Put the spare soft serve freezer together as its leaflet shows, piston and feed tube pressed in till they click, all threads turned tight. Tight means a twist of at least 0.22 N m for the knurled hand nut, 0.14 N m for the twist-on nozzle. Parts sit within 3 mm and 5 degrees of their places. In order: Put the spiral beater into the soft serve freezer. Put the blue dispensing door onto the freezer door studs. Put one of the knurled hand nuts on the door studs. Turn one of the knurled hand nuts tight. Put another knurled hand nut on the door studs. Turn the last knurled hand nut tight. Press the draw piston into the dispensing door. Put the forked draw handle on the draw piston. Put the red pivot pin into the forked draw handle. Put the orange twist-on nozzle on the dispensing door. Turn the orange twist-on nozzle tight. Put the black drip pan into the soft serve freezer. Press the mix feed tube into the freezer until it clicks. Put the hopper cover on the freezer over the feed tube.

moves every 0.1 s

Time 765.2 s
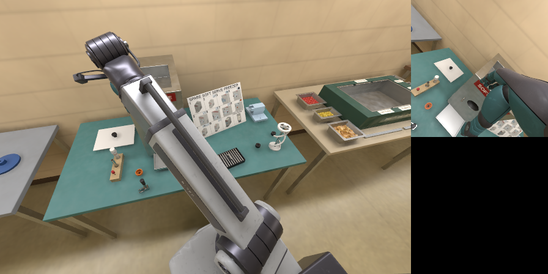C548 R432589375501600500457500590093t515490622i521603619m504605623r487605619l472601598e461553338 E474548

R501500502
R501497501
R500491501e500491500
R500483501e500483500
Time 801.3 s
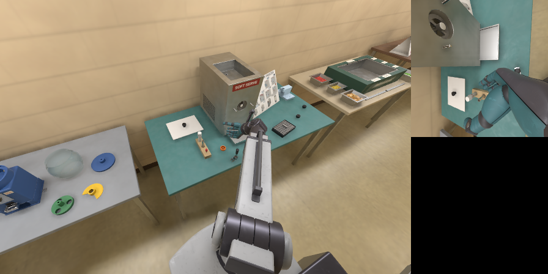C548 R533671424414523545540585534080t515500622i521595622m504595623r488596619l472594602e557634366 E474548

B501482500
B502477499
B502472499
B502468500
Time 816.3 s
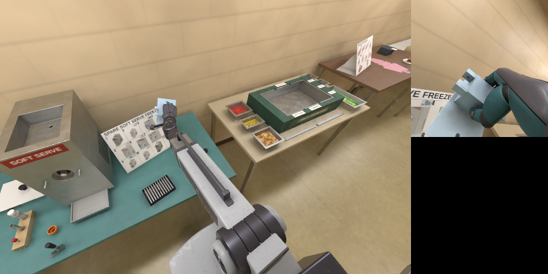C549 R442657434470569566506432573042t514521621i520578623m504577623r488577619l472588605e473638363 E474548

R476494450499512511500
R478494450499511511500
R479494451500511512500
R480494450501510513500
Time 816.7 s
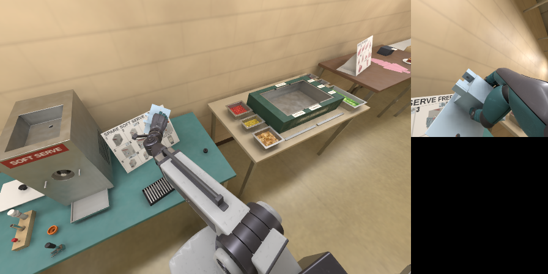C549 R433654413471564571530436570042t514521621i520578623m503577623r488577619l472588605e461637342 E474548

R481493449502510513500
R482491450503509514500
R482491450504508514500
R483491450506508515500
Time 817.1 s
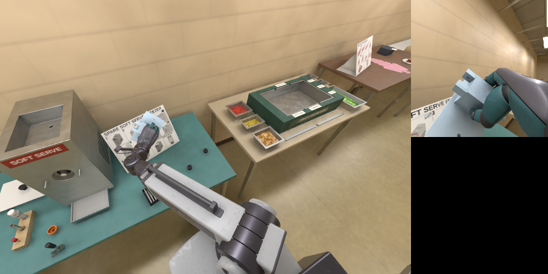C549 R425651391469554578552441562042t513521621i520578623m503577623r488578619l472588605e451637323 E474548

R483490450507507516500
R483490451507506516500
R482490451507505516500
R486492462506504513500
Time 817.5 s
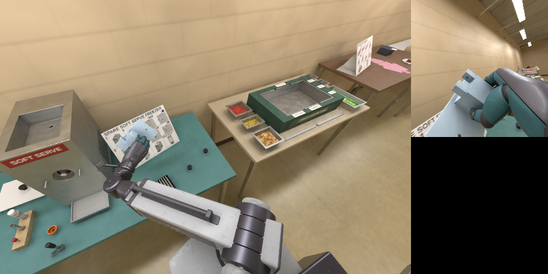C548 R418647370466539586570450551042t513521621i520578623m503578623r488578619l472588605e443639306 E474548

R492496482
R497498498502500502500
Rt505540482i501484499r500492499
hold
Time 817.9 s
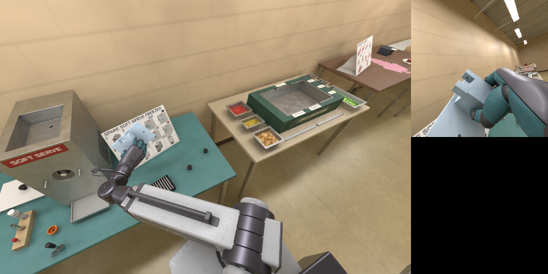C548 R417646367465536587572451549042t513521621i520578624m503577623r487578619l472588605e440640302 E474548

R496497490502500504500
R489495471505501510500
R483495456507502515500
R479496452508502517500
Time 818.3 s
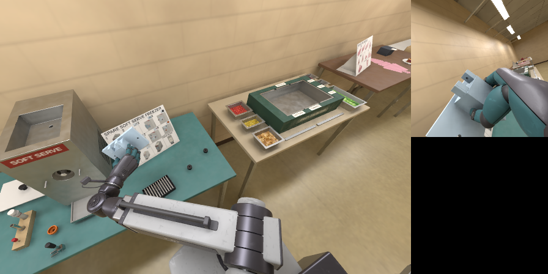C548 R412645354462524590580460544042t513520621i521578624m503577623r487578619l472588605e436641293 E474548

R477498452508502517500t506541481i500485498
R475501454508501517500
R472504456507500516500
R468507458506499515500
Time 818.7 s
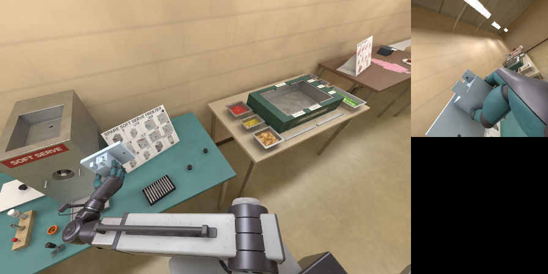C548 R401645334460505592588475540042t513521621i521578623m503577623r487577619l472588605e424646278 E474548

R466511461505499514500
R463515463503498512500
R461518468502498510500
R459520472500498509500
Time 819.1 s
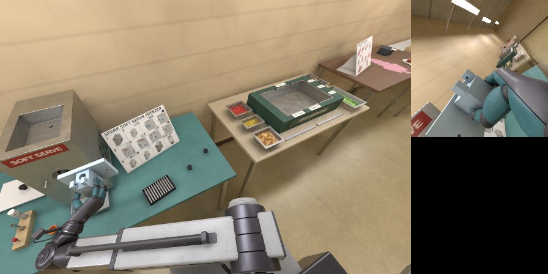C548 R388650321459496591590487540042t513521621i521578623m503577623r487577619l472588605e408653265 E474548

R458523477499497507500
R457525481498497505500
R456527485497497504500
R456528489496498502500
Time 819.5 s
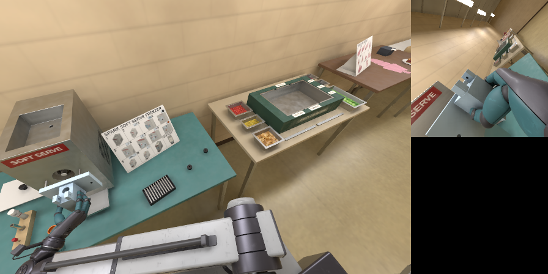C548 R367663311456495590590496544042t513521621i521578623m503577623r487578619l472588605e391661257 E474548

R457528496495498501500
R459526505495498501500
R466518514497498501500t506541482
R476508522
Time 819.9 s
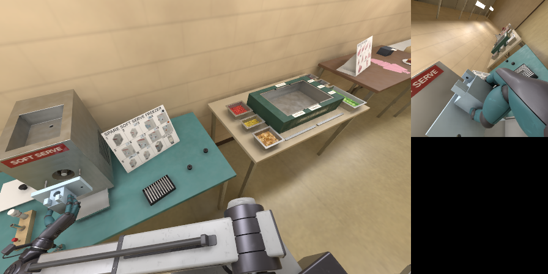C548 R351673313455499589589500545042t514521621i521578623m503577623r487577619l472588605e375669257 E474548

R487500522499499500500
R496497513
R500497504
hold
hold
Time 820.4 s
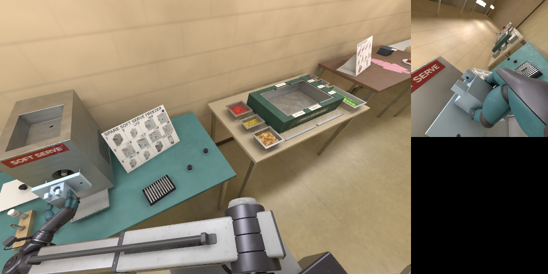C548 R349673317454500589589500546042t514521621i521578623m503577623r487577619l472588605e371669261 E474548

hold
R501499502
R501498503
hold
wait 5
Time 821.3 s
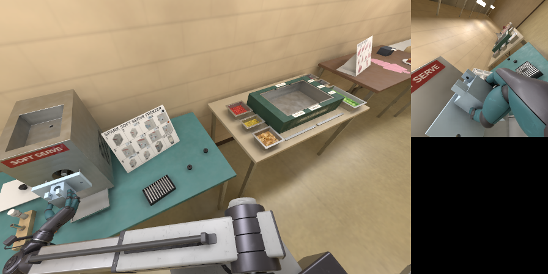C548 R349673318454500589589500546042t514521621i521578623m503577623r487577619l472588605e371668262 E474548

R496498505504500500500
R492497509506500500500
R494498508505500500500
hold
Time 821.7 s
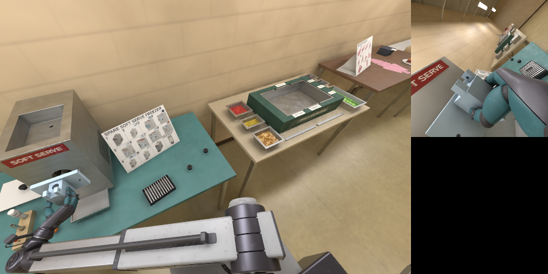C548 R347672320454496589589497546042t514521621i521578623m503577623r487577619l472588605e369671264 E474548

hold
hold
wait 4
R499499505
R497498509500501500500
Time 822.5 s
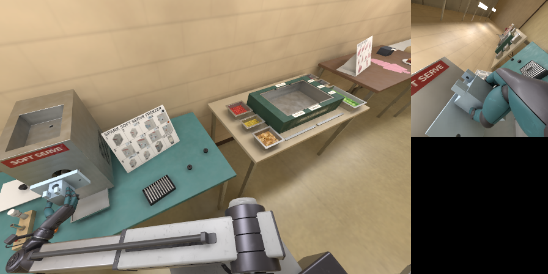C548 R346672321454495589589497546042t514521621i521578623m503577623r487577619l472588605e369671264 E474548

R496498510
R497499508
R499499505
hold
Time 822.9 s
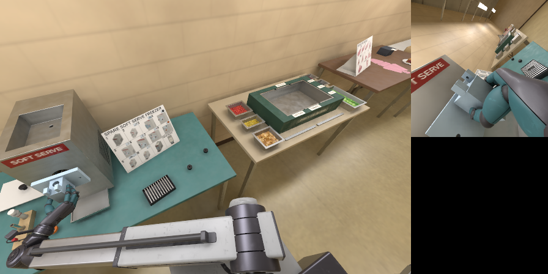C548 R345672323455495589589497545042t514521621i521578623m503577623r487577619l472588605e367671266 E474548

hold
R498498506
R495498510
R494499513
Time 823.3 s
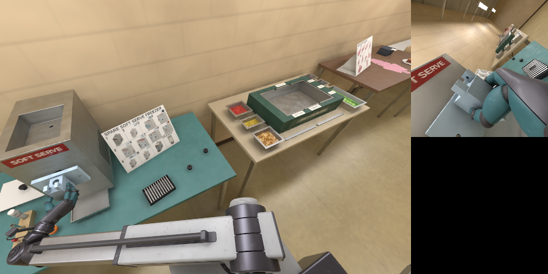C548 R344672325455495589589497545042t514521621i521578623m503577623r487577619l472588605e366671268 E474548

R495499511t506540482i499484498
R497499510
R497498508
R497499508
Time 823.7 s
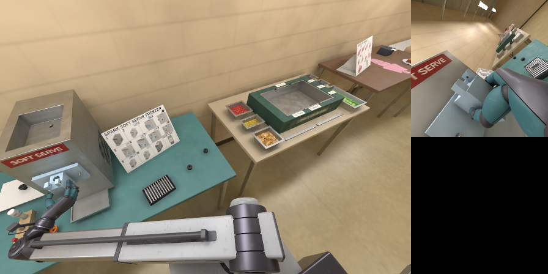C548 R342672329455495589589497545042t515521621i520578623m503577623r487577619l472588605e364671271 E474548

R498499507
R499499505
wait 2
Rt502522494i500492500m501492498r500497500
Rt499500500i500501500m500501500r500501500
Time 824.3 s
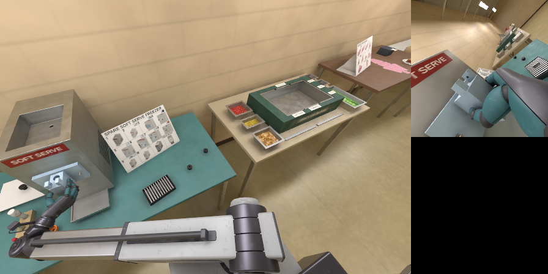C548 R341672330455495589589497545043t515520621i520579623m503578623r487577619l472588605e364671273 E474548

Rt500499500
Rl500501500
Rt501500500i500501500m500501500r500501500l500502499
R500501502499500500500
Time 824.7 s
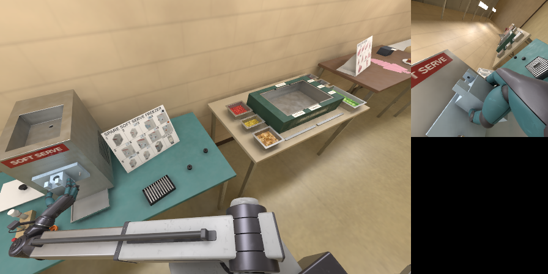C548 R341672331455495589589497545047t514518622i520580623m503579623r487579619l472589604e363671273 E474548

Rt501496500i500506500m500505500r500505500l500504498
Rt501490500i501512499m500508500r500508500l500507497
Rt501489500i501516497m501507500r501508500l500507497
Rt500493500r501504500
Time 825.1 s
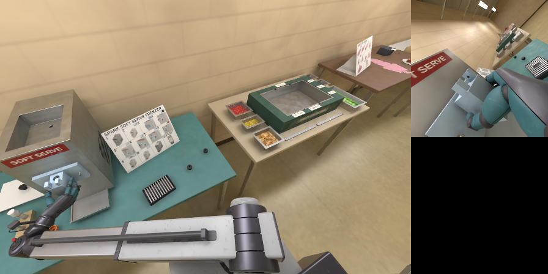C548 R341672331455496589589497545068t515508622i521594622m504587623r487587619l472596601e363671273 E474548

Rt500498500i501503499
Ri500497501
Rt500501500i500496501l500499500
Ri500496501l500498501
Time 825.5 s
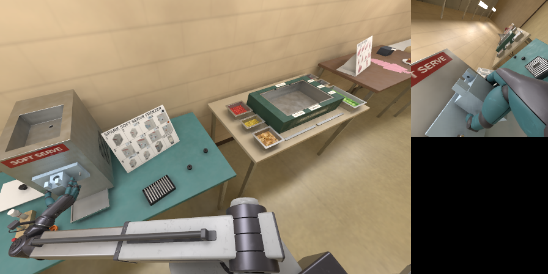C548 R341672331455496589589497545068t515508622i521593622m504587623r488587619l472596601e363671273 E474548

R503499496
R508500488i500497501l500498501
R513501478i500497500l500498501
R516501471l500498501
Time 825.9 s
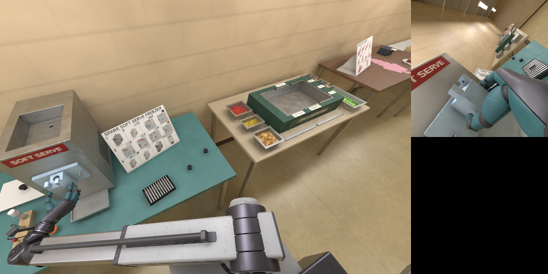C548 R345673324455496589589497545065t515508622i521589623m504587623r488587619l472594602e366671268 E474548

R516501470i500498500l500498501
R514501475i500498500l500498501
R509501484l500498501
R504500494l500498501
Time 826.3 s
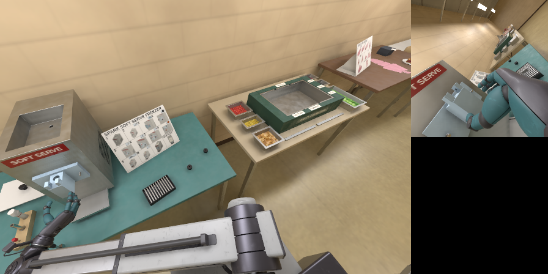C548 R349673315454496589589497545064t515508622i521587623m504587623r488587619l472592603e371671259 E474548

Rl501497501
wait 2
Rt500499500i500501500
Rt500496501i501505500m500503500r500495500l500498501
Rt500489501i502511498m501509500r500478495l501485503
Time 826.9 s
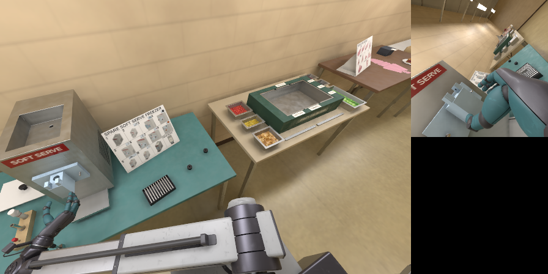C548 R349673314455496589589497545069t515506622i521590622m504589623r488584619l473587605e372671259 E474548

Rt500485500i503514497m502514500r502455478l505463496
Rt500487499i502511497m502514500r503456469l507454480
Rt500492499r503470466l507463468
Rr502487478l505481471
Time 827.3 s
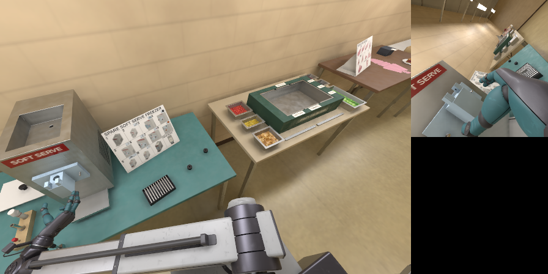C548 R349673314455496589589497545093t515491622i524603619m506604623r491534585l479536582e372671259 E474548

Rr501496490l502495485
Rl502498493
R507501501500498497500t500505500i500497501m500497500r500500499l502499497
R519504501500494492500t500508500i500494502m500493500
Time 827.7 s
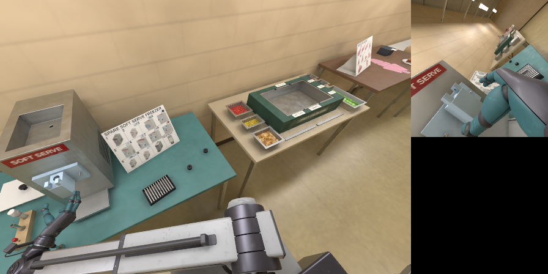C548 R351673314453497588588494547093t515493622i524602620m506603623r491532579l481533572e373672258 E474548

R528506504500491488500t500510500i500491503m500490500
R530508509499490485500t500511500i500490503m500490500
R527511515498490484500t500511500i500490502m500490500
R523513518497490484500t500511500i500490501m500489500
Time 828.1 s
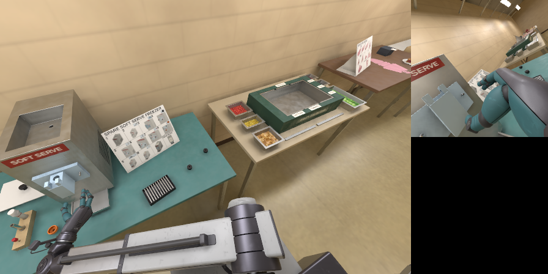C548 R362678318441510580577477560068t515507622i524589623m506590623r491532579l481533571e393673261 E474548

R520513521496489484500t500504500i500499500m500500499
R518515524495489484500t500510500i500495501m500495500r500499497l501499498
R515515525495489485500t500495500i500499500m500498500r500500499l501500500
R513516526495489485500t500497500i500496500m500495500
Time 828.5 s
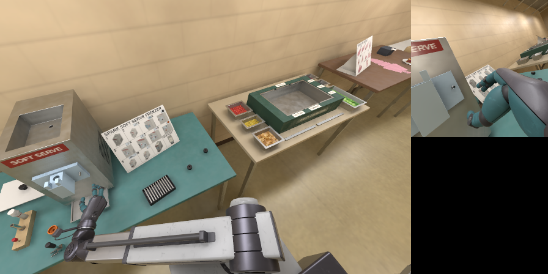C548 R369685327433529569560466573059t515511622i524585623m506585623r491531578l482532570e409673271 E474548

R512517527494489485500t500499500i500499500m500497500
R512517528494489485500
R511517529494488486500t500504500
R511517529494487487500t501520497i499492500m500489498r500499497l501500498
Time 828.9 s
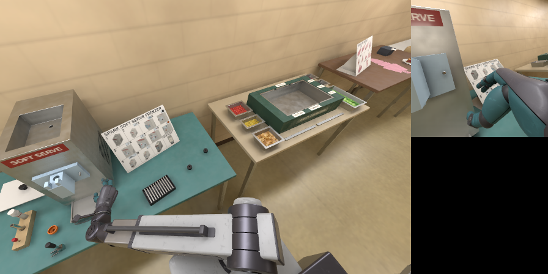C548 R373694338431549554538461584055t515513622i524583623m506582623r491532578l482532571e420672283 E474548

R511516529494486487500t500501500i500503500m500499500r500499500l501500500
R511515529495486488500i500501499m500502500
R512514529496485488500i501502500r500500501l500500501
R513512529496484489500
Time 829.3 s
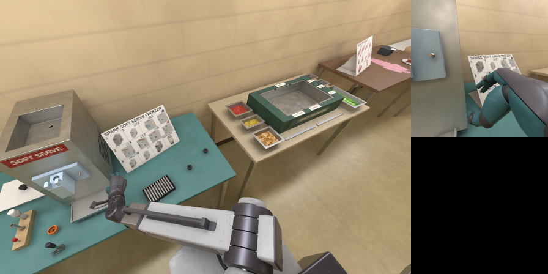C548 R377700347432563538516462591053t515514622i524583623m506581623r491531578l482532570e431670297 E474548

R514510529497484490500i500499500
R515508529498483491500
R516506529499483491500
R518504529500483492500
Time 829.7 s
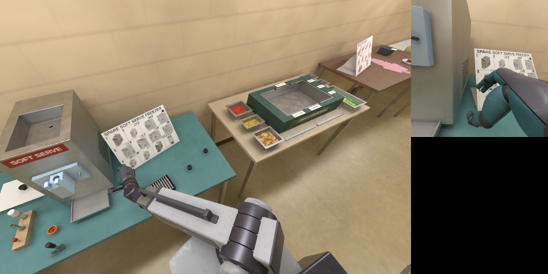C548 R384704359435574517484465592054t515513622i524582623m506582623r491531578l482532570e442668314 E474548

R520503528501483492500
R522502528503482492500
R525502527504482493500
R528502525504483493500
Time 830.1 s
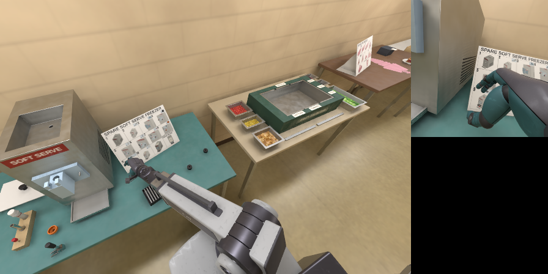C548 R394706369441581504457465583054t515513622i524582623m506582623r491531578l482532570e454666330 E474548

R531502523505483492500
R533503523505484492500
R536504522505484491500
R538505521505484490500
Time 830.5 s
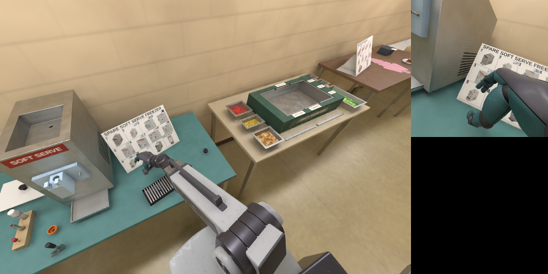C548 R406707377450587498437465570054t515513622i524582623m506582623r491531578l482532570e466664344 E474548

R541506520505485489500
R544507520505485489500
R546508519505486488500
R548509518505486487500
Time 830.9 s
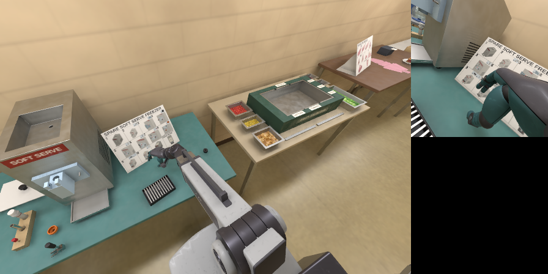C549 R428711385467594496417473549054t515513622i524582623m506582623r491531578l482532570e478662356 E474548

R550510517504487486500
R552510516503488485500
R552510514502489484500
R552509514502489484500
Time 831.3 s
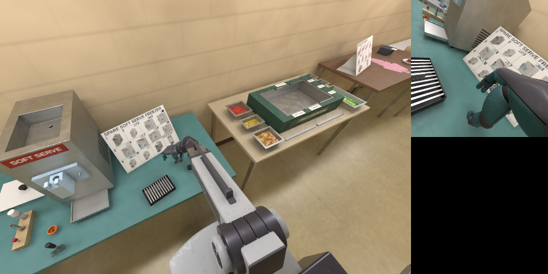C549 R450715391488599496406490532054t515513622i524582623m506582623r491531578l482532570e490660365 E474548

R552508513502490485500
R552507512501491485500
R547505510500493486500
R537504509500495488500
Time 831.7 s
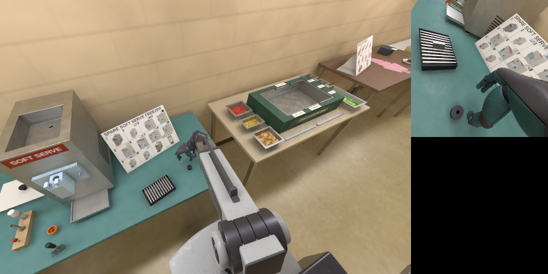C549 R472718395508600497402508520054t515513622i524582623m506582623r491531578l482532570e501658371 E474548

R524502506500497491500
R510501503
hold
R499500501
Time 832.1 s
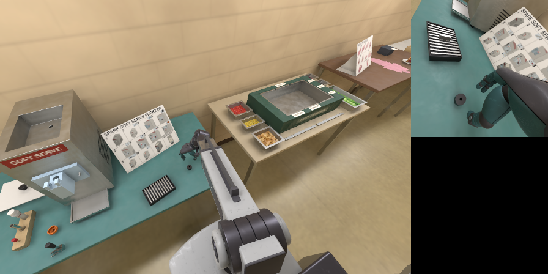C549 R476718396514599498403514519054t515513622i524582623m506582623r491531578l482532570e503657373 E474548

hold
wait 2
R499501501
hold
R499501500
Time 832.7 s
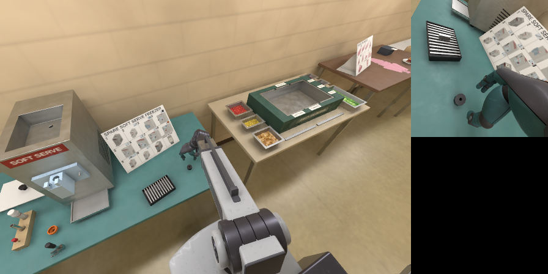C549 R476718396514599498403514519054t515513622i524582623m506582623r491531578l482532570e503657373 E474548

hold
hold
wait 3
R499511496t500502500i500499500m500498500
R498522492t500505499i500499500r500500499
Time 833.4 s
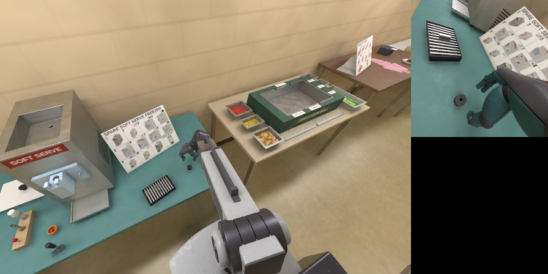C549 R476719396514599498403514519054t515513622i524582623m506582623r491531578l482532570e502658372 E474548

R498531490t501518497i499493500m500492499r500499497l501500498
R498532491t499500500i500499500m500499500r500500499l501500500
R500529494t500503500i500499500m500497500
R502522498t499491501i501502500m500504501r500501501
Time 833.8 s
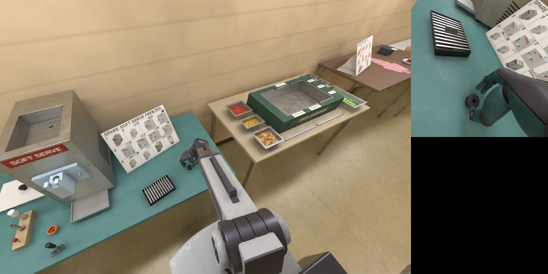C549 R475732392514599497403514519042t515521621i523579623m506577622r492531577l482532570e502669370 E474548

R502512500
hold
Rt500498500m500501500
hold
Rt500501500i500501500m500498500
Rt500504500i500498500m500495500
